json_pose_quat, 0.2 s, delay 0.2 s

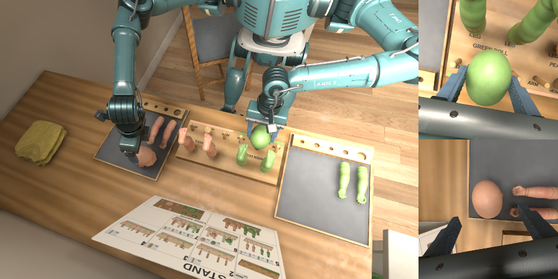R 620 -296 146, 6 -21 -98, -97 -25 0, 91. L 464 66 121, 21 0 -98, 1 -100 0, 64. Base. Camera 803 59 755, -39 -21 -90, -32 95 -8
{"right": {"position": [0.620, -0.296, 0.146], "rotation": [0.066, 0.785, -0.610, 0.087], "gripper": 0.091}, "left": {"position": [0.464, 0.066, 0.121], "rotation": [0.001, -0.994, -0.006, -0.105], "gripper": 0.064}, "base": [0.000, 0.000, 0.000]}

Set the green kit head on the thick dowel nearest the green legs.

{"left": {"position": [0.464, 0.066, 0.112], "gripper": 0.054}}
